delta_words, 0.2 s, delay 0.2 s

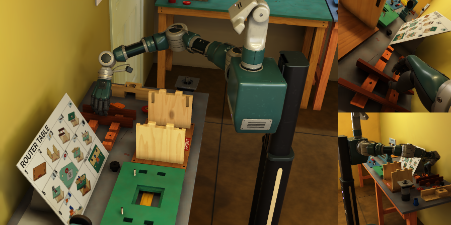R -238 1089 1673, 0 100 1, -15 1 -99, 27, tips 15 25 125, 21 68 125, 4 67 126, -12 68 122, -28 70 109. Base. Camera 1172, 2 55 84, 100 -3 0

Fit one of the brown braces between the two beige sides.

R down 26 away 3 tipaway 0 close 8t500505499i500498499m500499499r500498500l500498500 B500500500
